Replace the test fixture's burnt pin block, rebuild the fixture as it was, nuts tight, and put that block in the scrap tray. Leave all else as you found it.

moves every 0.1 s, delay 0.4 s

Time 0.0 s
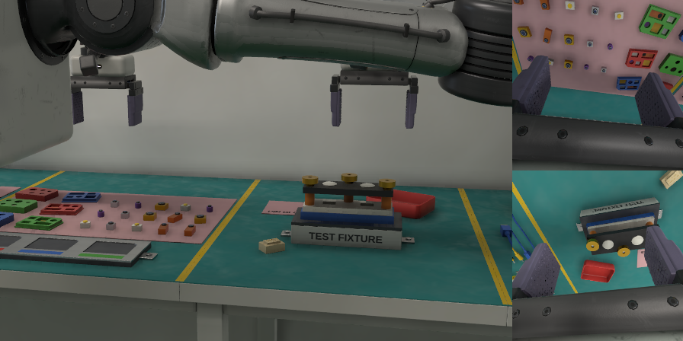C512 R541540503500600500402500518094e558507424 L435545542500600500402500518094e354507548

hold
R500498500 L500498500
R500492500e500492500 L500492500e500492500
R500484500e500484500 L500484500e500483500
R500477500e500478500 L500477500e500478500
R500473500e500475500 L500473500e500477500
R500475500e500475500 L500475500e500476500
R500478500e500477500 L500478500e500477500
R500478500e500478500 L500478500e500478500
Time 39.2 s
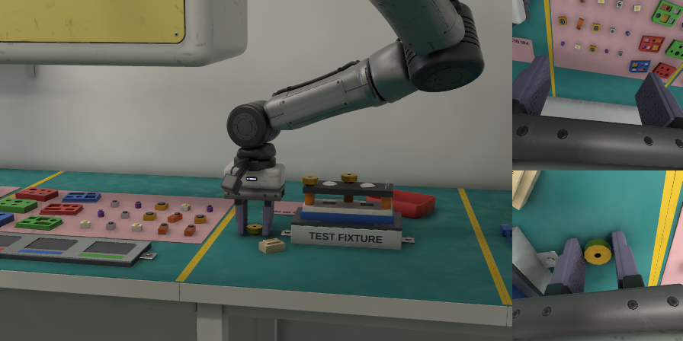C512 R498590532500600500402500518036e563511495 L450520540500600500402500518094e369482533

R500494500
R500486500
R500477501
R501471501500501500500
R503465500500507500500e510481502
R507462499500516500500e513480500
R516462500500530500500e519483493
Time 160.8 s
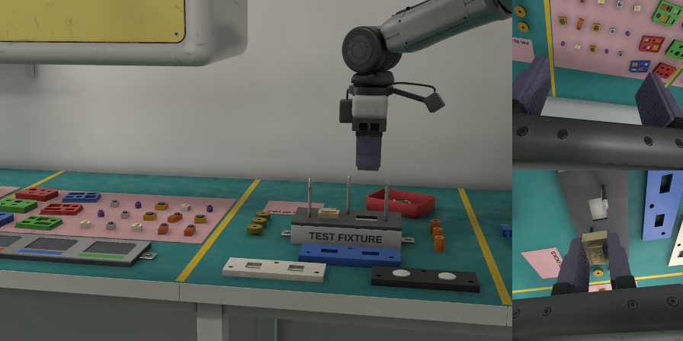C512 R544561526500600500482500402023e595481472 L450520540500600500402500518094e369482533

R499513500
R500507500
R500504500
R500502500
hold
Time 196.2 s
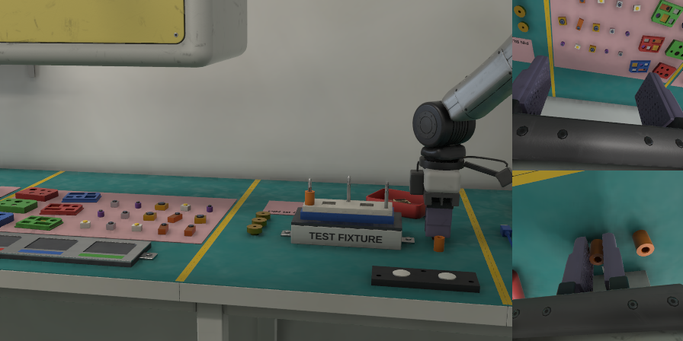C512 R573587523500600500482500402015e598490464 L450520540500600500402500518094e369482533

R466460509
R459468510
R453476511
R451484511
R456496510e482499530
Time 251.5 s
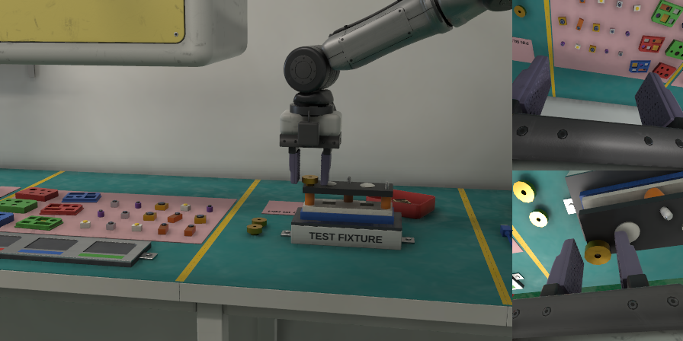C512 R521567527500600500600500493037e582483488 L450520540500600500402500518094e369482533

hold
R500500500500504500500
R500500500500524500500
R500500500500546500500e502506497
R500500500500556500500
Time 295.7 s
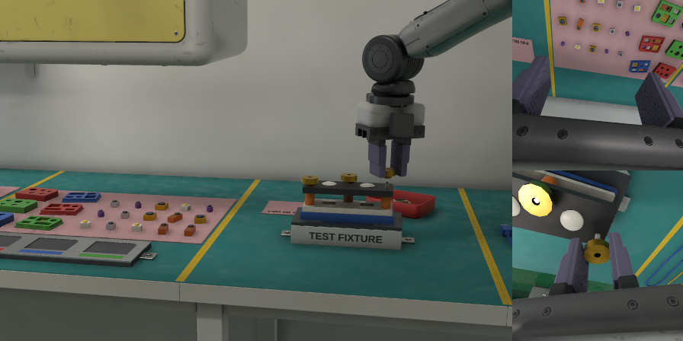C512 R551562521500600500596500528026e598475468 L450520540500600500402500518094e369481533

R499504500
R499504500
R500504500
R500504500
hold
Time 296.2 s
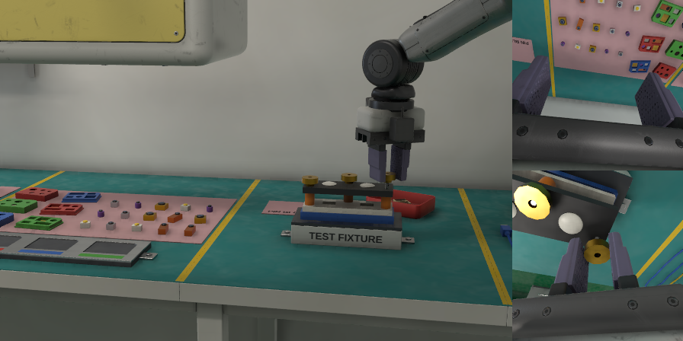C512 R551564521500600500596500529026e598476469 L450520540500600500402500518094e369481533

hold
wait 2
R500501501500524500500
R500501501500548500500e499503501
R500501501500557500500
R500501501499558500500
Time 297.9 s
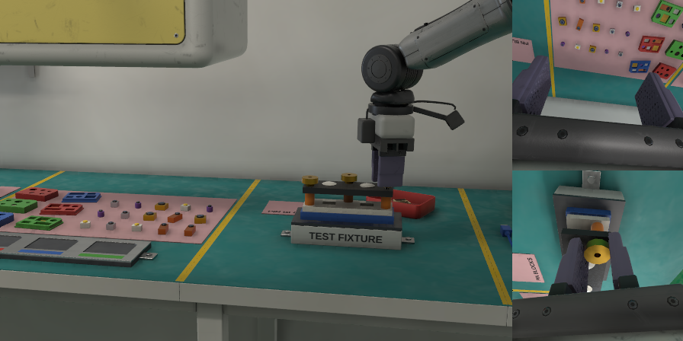C512 R551566521499600500498500400026e598481466 L450520540500600500402500518094e369482533

R500500500500558500500
R500500500500557500500e501504497
R500500500499557500500
R500500500500557501500
R500500500500557500500e501504497
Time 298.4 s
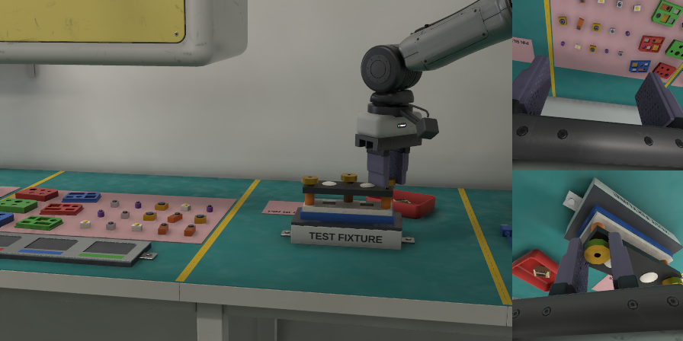C512 R551566521500600500410500455026e599484465 L450520540500600500402500518094e369481533

R500500500500558500500
R500500500500558500500
R500500500500557500500e500504498
R500500500500557500500
R500500500500554500511
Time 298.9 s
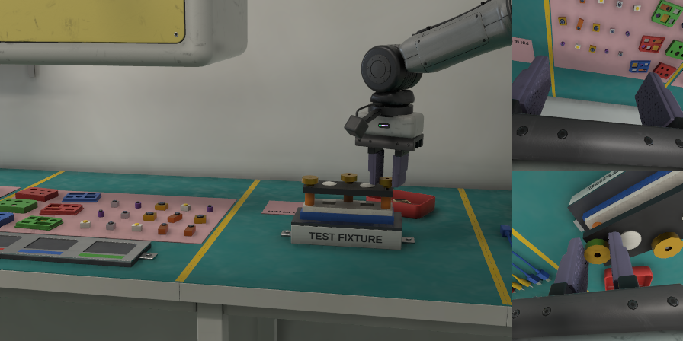C512 R551566521500600500419500558026e599487463 L450520540500600500402500518094e369481533

R500500500500534500500
hold
hold
hold
hold
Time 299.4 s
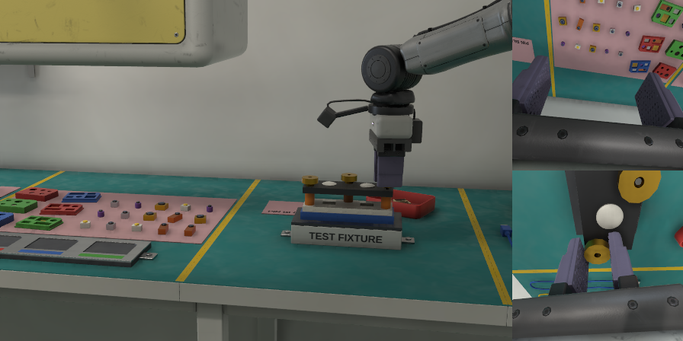C512 R551566521500600500512500599026e599490462 L450520540500600500402500518094e369481533

hold
hold
R500500500500476500500e500494503
R500500500500451500500
R500500501500443500500
R499500500500443500500
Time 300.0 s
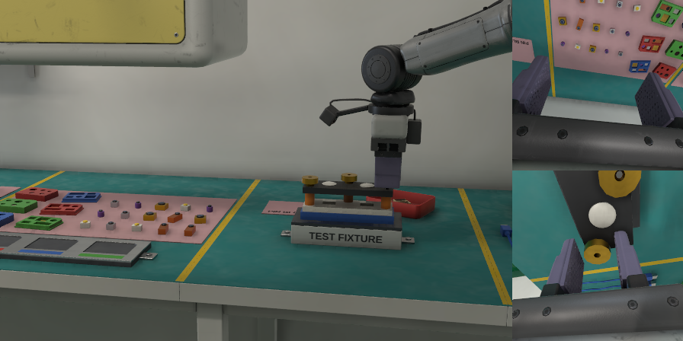C512 R551566521500600500522500597037e599490461 L450520540500600500402500518094e369481533

R499500500500443500500e500494503
R500500500500442500500
R501500500500442500500
R500500500500442500500e500492503
R500500500500442500500
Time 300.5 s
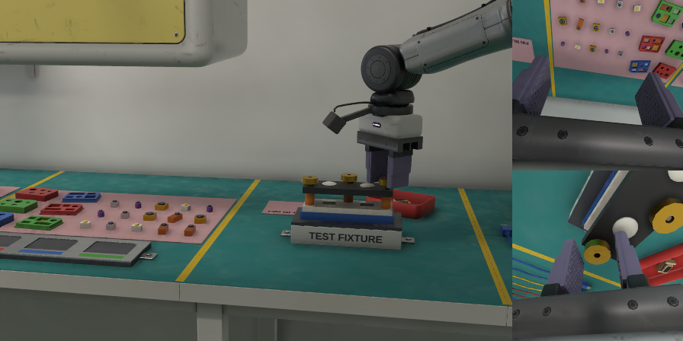C512 R551566521500600500437500578037e599488463 L450520540500600500402500518094e369481533

R500500501500442500500
R500500500500442500500
R500500500500442500500e499494504
R500500500500442500500
R500499500500443500500
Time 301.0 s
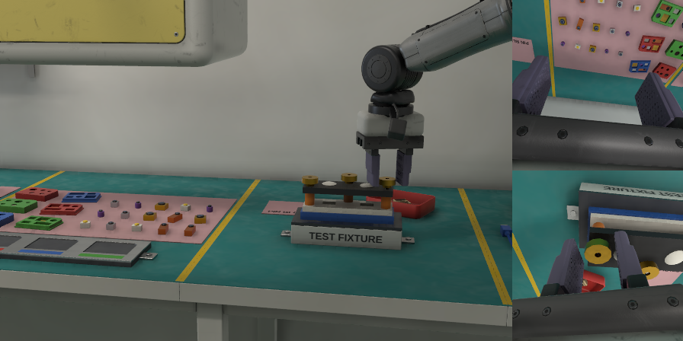C512 R551566521500600500402500479037e599485464 L450520540500600500402500518094e369481533

R500500499500442500500e499494503
R500500500500442500500
R500500501500442500500
R500500500500443500500e500494502
R500500499500443500500
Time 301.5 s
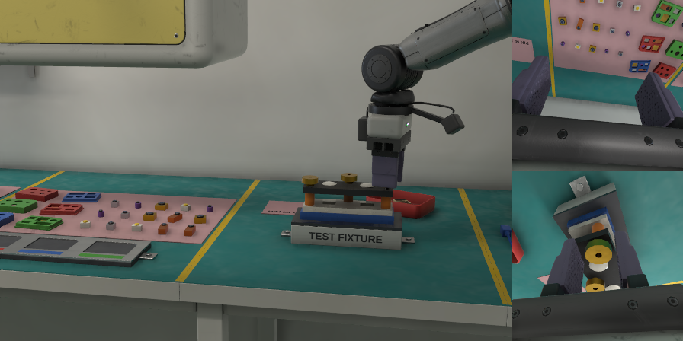C512 R551566521500600500474500403037e599482466 L450520540500600500402500518094e369482533

R500500500500442500500
R500500500500442500500e499494503
R500500500500442500500
R500500500500442500500e498492505
R500500500500447501478
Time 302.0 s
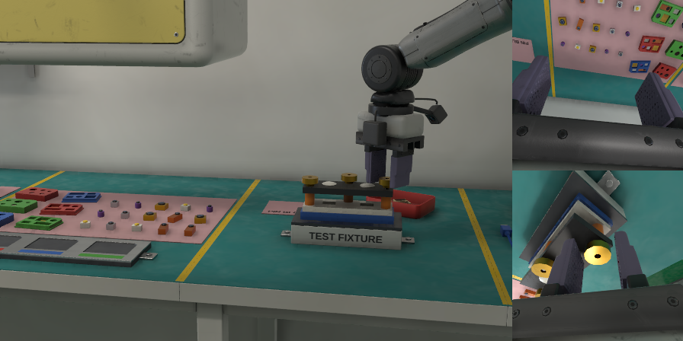C512 R551566521500600500574500433037e598479468 L450520540500600500402500518094e369481533

R500499500500467501500
R500500500500488500500
hold
R500500500500504500500
R500500500500525500500
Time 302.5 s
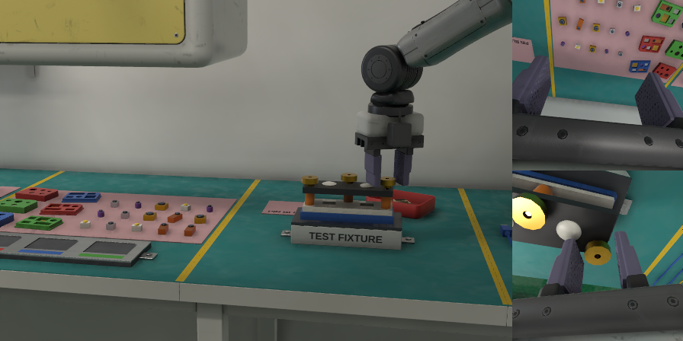C512 R551566521500600500595500531037e597476469 L450520540500600500402500518094e369481533

R500500500500546500500
R500500500500555500500e500504499
R500500500500557500500
R500500500500558500500
R500500500500558500500
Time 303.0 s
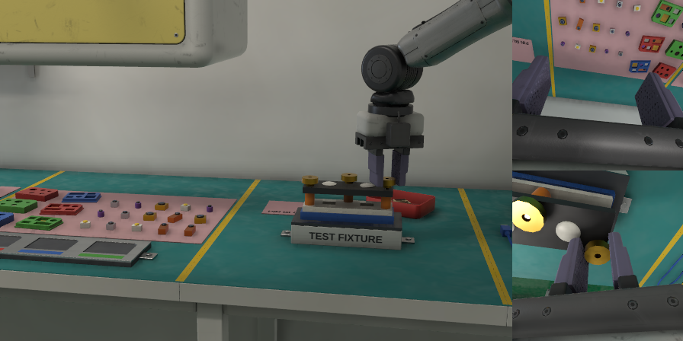C512 R551566521500600500600500508026e597477469 L450520540500600500402500518094e369481533

R500500500500558500500e500503499
R500500500499557500500
R500500500499557500500
R500500500500558500500
R500500500500558500500
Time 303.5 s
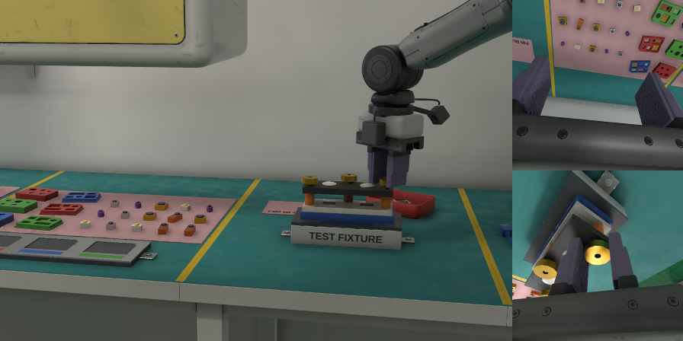C512 R551566521500600500554500416025e598480467 L450520540500600500402500518094e369481533

R500500501499558500500e500504499
R500500501499557500500
R500500501500557500500
R500500501500558500500e500503499
R500500501500558500500
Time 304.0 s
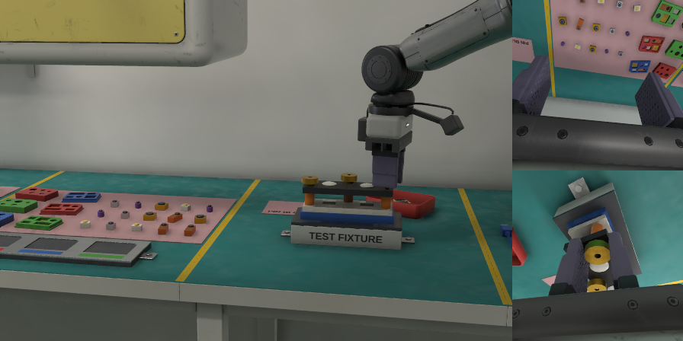C512 R551566521500600500450500414025e599483465 L450520540500600500402500518094e369481533

R500500501500558500500
R500500501500557500500
R500500501500557500500e500505498
R500500501500558500500
R501500501500558500500e500504498
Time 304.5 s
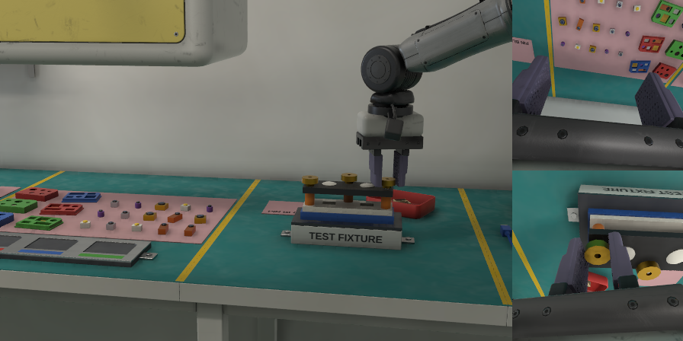C512 R551566521500600500400500505025e599485464 L450520540500600500402500518094e369481533

R501500501500557500500
R501500501500557500500
R501500501500554500511e500504498
R501500501500534500500
hold
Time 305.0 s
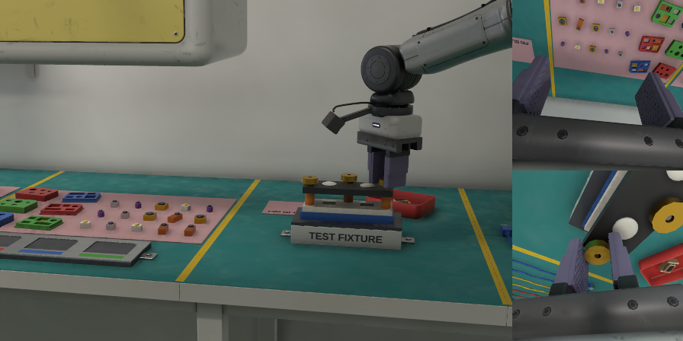C512 R551566521500600500468500595025e599489462 L450520540500600500402500518094e369481533

R501500500500502500500
hold
R500501500
hold
hold
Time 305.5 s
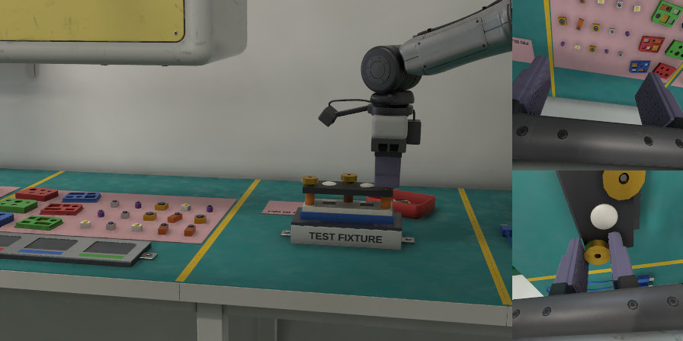C512 R551566521500600500519500598029e599490462 L450520540500600500402500518094e369481533

hold
R500499500500475500500
R500499500500451500500
R500500500500443500500e500493504
R500500500500443500500
R500500500500443500500
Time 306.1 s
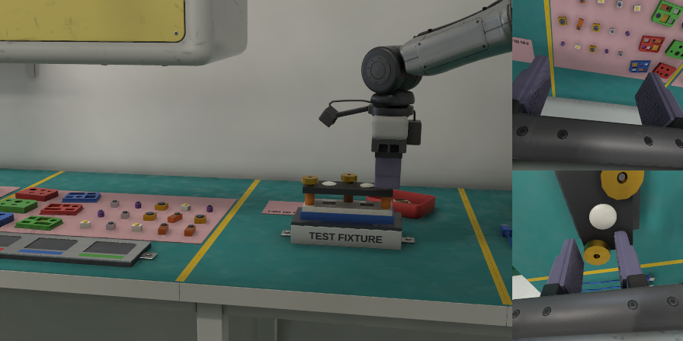C512 R551566521500600500519500598036e599490462 L450520540500600500402500518094e369481533

R500500500500443500500e499494504
R500500500500442500500
R500500500500442500500
R499500500500442500500
R499500500500443500500e500493503
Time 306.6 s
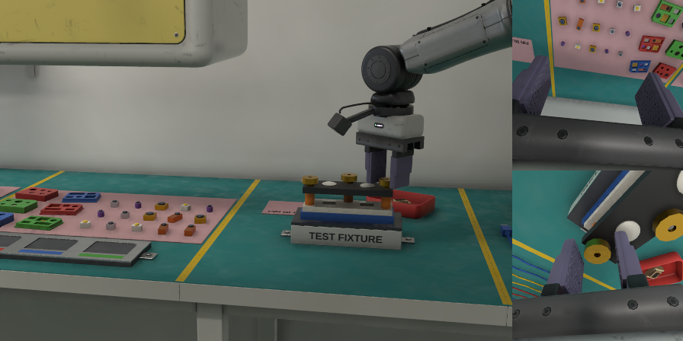C512 R551566521500600500427500568036e599488463 L450520540500600500402500518094e369481533

R500500500500443500500
R501499500500443500500
R500500500500442500500e499493504
R500500500500443500500
R500499501500443500500
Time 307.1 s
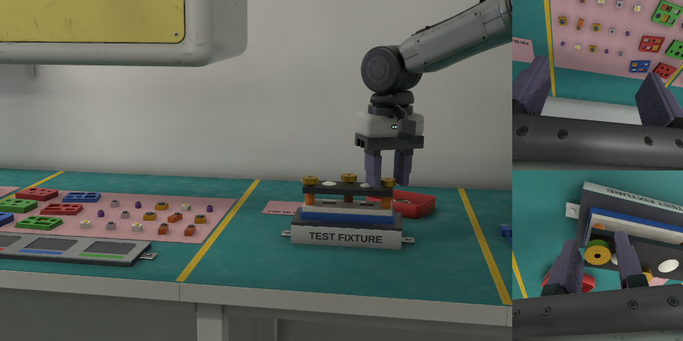C512 R551566521500600500410500457036e599484465 L450520540500600500402500518094e369481533

R500500500500443500500
R500500499500442500500e499495503
R500500500500442500500
R500500501500443500500e499492504
R500500500500443500500
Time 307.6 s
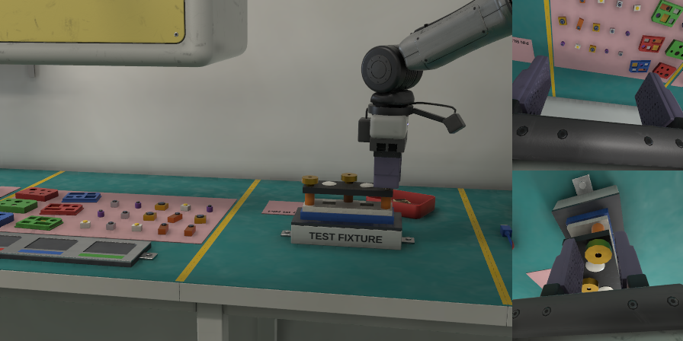C512 R551566521500600500486500401036e598482466 L450520540500600500402500518094e369481533

R500499500500442500500
R500500499500442500500
R500500500500443500500e499493503
R500500500500447500478
R500500501500467500500
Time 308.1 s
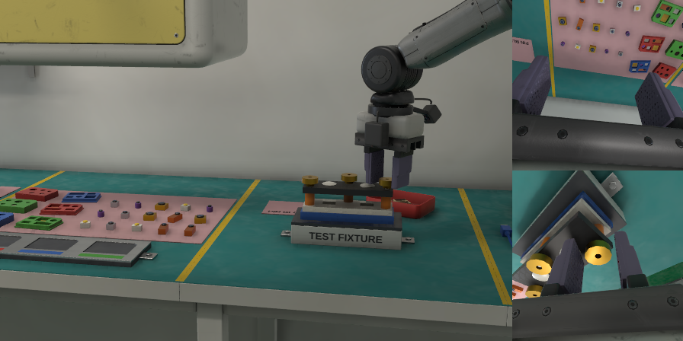C512 R551566521500600500587500451036e598478468 L450520540500600500402500518094e369481533

hold
hold
R500500500500504500500
R500500500500524500500
R500500500500546500500e501503498
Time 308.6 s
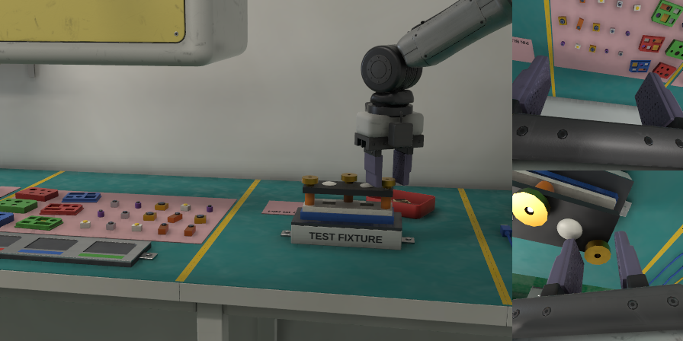C512 R551566521500600500595500533036e597476470 L450520540500600500402500518094e369481533

R500500500500556500500
R500500500500557500500
R500500500500557500500e501505497
R500500500500557500500
R500500500500557500500e501502498
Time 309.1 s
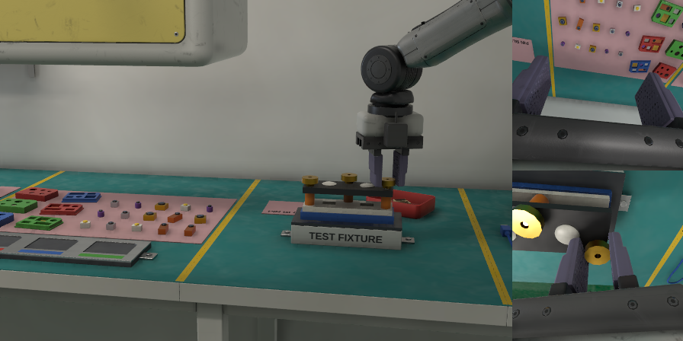C512 R551566521500600500599500487026e597478469 L450520540500600500402500518094e369482533

R500500500500558500500
R499500500500558500500
R499500500500558500500
R499500501500558500500e501505497
R499500501500558500500
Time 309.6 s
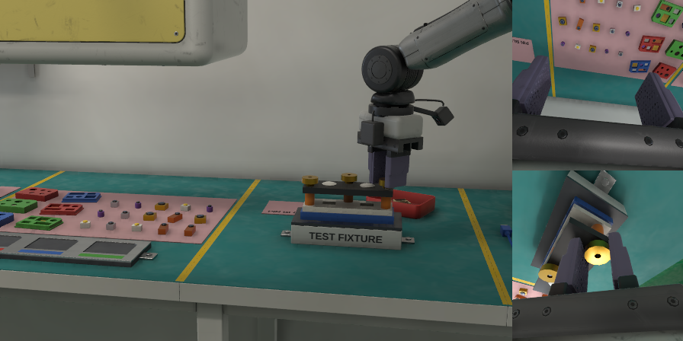C512 R551566521500600500535500406025e598480467 L450520540500600500402500518094e369482533

R500500501500557500500e500503499
R500500501500557500500
R500500501500558500500
R500500501500558500500
R500500501500557500500e499504500
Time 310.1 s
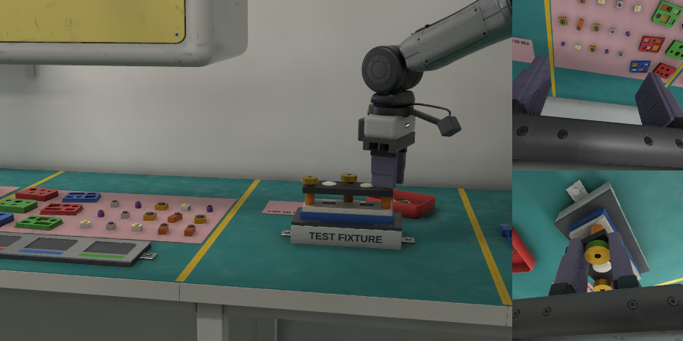C512 R551566521500600500440500420025e599483465 L450520540500600500402500518094e369481533

R500500501500557500500
R500500501500558500500
R501500501500558500500e500505498
R501500501500557500500
R501500501500557500500
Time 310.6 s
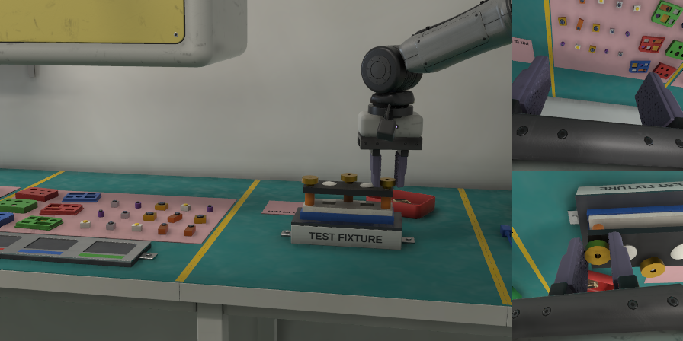C512 R551566521500600500403500526025e599486464 L450520540500600500402500518094e369481533

R501500501500558500500e500504498
R501500501500553500511
R501500501500534500500
hold
hold
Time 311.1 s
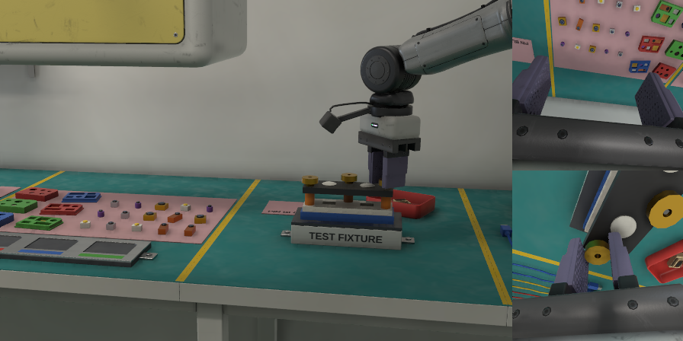C512 R551566521500600500468500595025e599489462 L450520540500600500402500518094e369481533

hold
hold
R500500500500476500500
R500500500500452500500e500494503
R500500499500443500500
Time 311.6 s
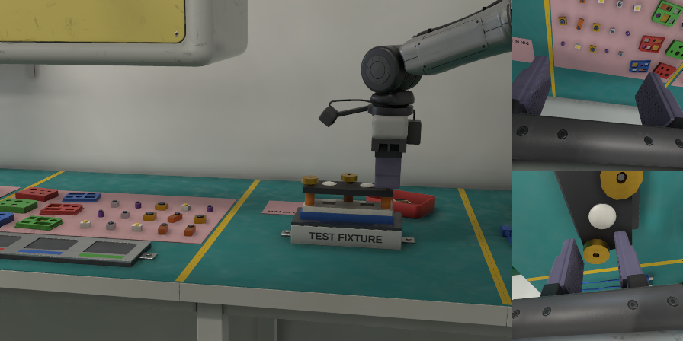C512 R551566521500600500519500598036e599490462 L450520540500600500402500518094e369481533

R500500500500443500500
R500500500500443500500e500494503
R500500500500442500500
R500499500500442500500
R499500500500443500500e499494504
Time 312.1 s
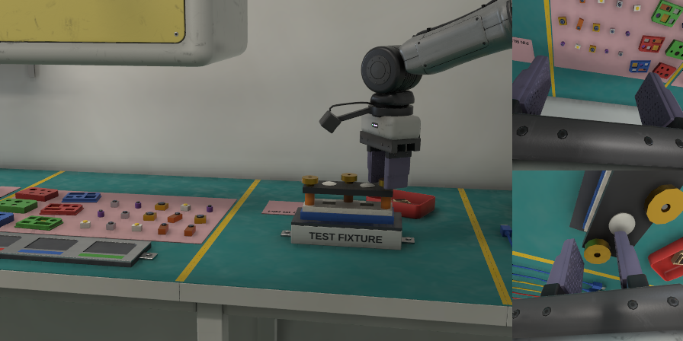C512 R551566521500600500444500583036e599488463 L450520540500600500402500518094e369481533

R499500500500443500500
R500500500500443500500
R500500499500442500500
R500500500500442500500e499493504
R500500500500443500500
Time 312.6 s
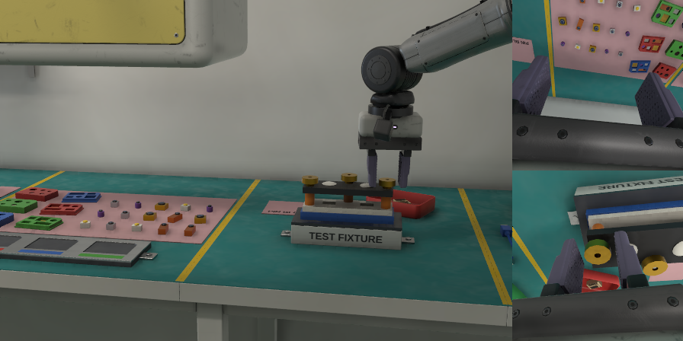C512 R551566521500600500401500488036e599485464 L450520540500600500402500518094e369481533

R500500500500443500500
R500500499500443500500e498494505
R500500500500443500500
R501500501500443500500
R500500500500443500500
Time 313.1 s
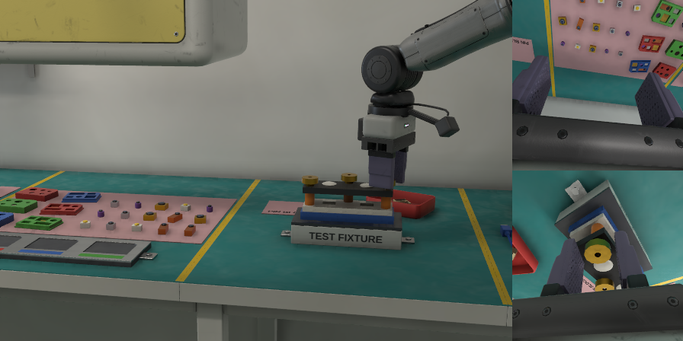C512 R551566521500600500465500406036e598482466 L450520540500600500402500518094e369481533

R500500499501442500500e499493503
R500500500501442500500
R500500500500443500500
R500500500500443500500
R500500500500443500500e498492505
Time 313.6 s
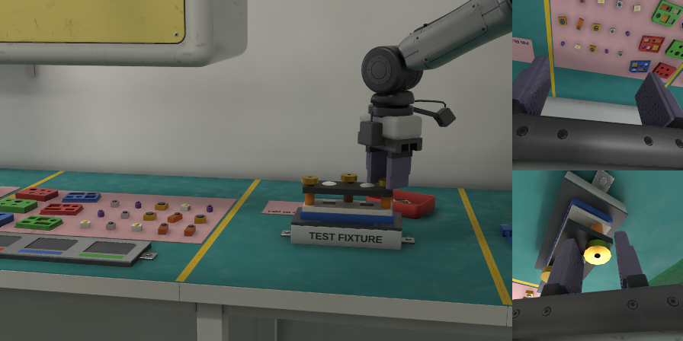C512 R551566521500600500558500419036e598480467 L450520540500600500402500518094e369481533

R500500500500447500478
R500499500500467500500
R500500500500488500500
R500500500
R500500500500504500500
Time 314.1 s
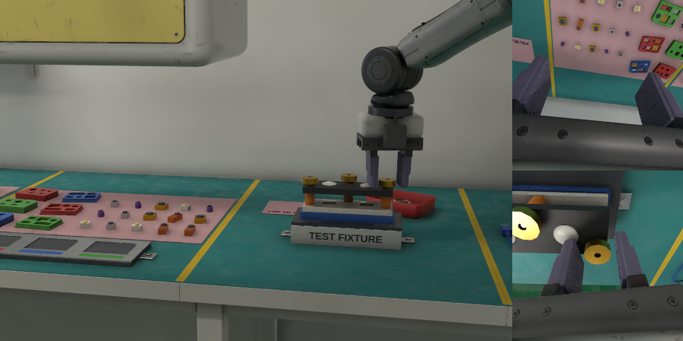C512 R551566521500600500599500514036e597477469 L450520540500600500402500518094e369481533

R500500500500525500500
R500500500500546500500
R500500500500555500500
R500500500500558500500e500504499
R500500500500558500500
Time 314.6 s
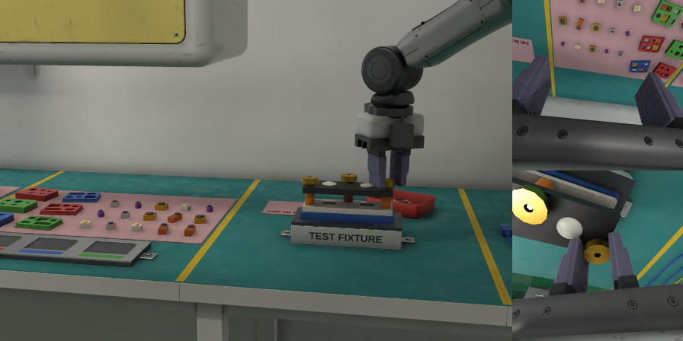C512 R551566521500600500597500526026e597476470 L450520540500600500402500518094e369481533

R500500500500558500500
R500500500500557500500
R500500500500557500500e501502498
R501500500500558500500
R501500500500557500500
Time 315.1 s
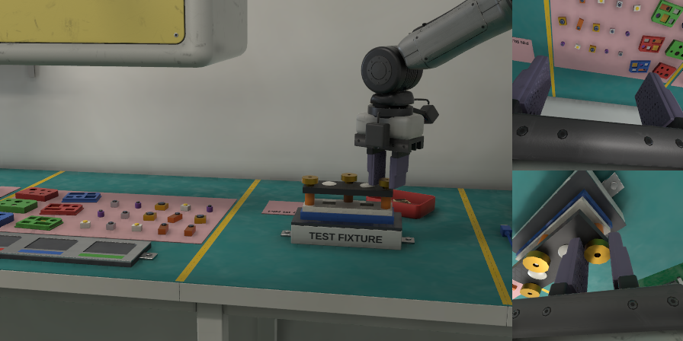C512 R551566521500600500562500422026e598480467 L450520540500600500402500518094e369481533

R501500499500557500500
R501500499500558500500e501504497
R501500499500558500500
R501500499500558500500
R500500499500557500500e501504497
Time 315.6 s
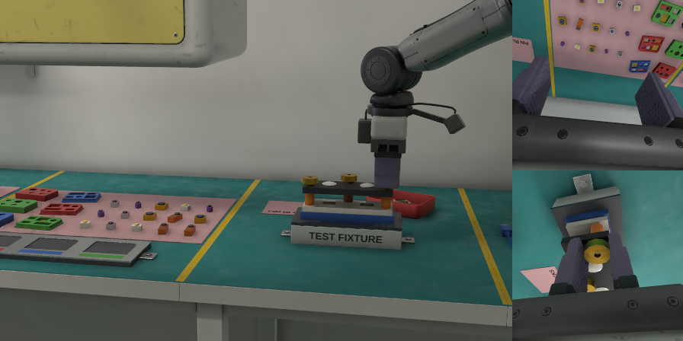C512 R551566521500600500460500408026e598483466 L450520540500600500402500518094e369481533

R500500499500557500500
R500500499500558500500
R500500499500557500500e501503497
R500500499500557500500
R500500499500558500500
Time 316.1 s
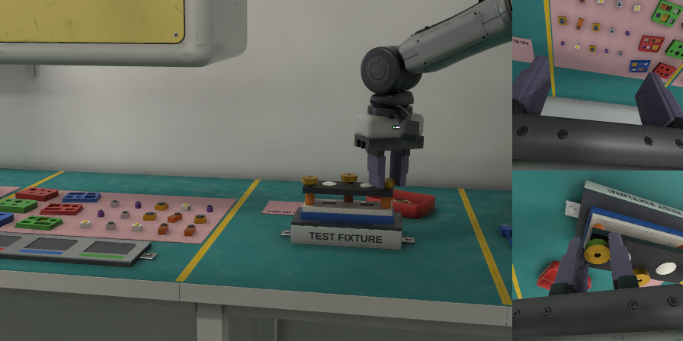C512 R551567521500600500400500494026e599485464 L450520540500600500402500518094e369481533

R500500499500558500500
R500500499500557500500e501503497
R500500499500557500500
R499500499500553500511
R499500499500533500500
